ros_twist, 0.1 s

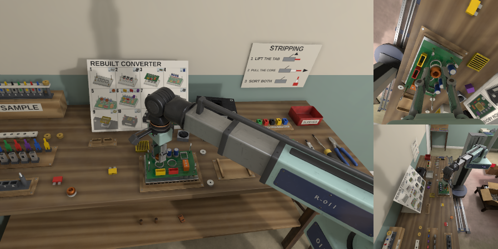R 537 -446 98, 0 1 -100, 50 -86 -1, 25. Base. Camera 595 152 753, -18 -74 -64, -98 16 9

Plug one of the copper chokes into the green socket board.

twist: {linear: {x: 0.000, y: 0.000, z: 0.000}, angular: {x: 0.00, y: 0.00, z: 0.00}}
gripper: {position: 0.000}
cmd_vel: {linear: {x: 0.000, y: 0.000}, angular: {z: 0.00}}
